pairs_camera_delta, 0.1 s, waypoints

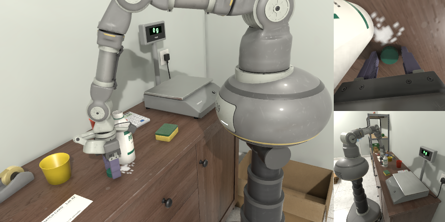R -180 196 875, 9 92 39, 53 29 -80, 54. Camera 525, -9 -92 -39

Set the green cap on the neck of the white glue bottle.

position x=+0 y=+0 z=+0 rotation rx=+0.4 ry=+0.6 rz=+0.6 grip=-40
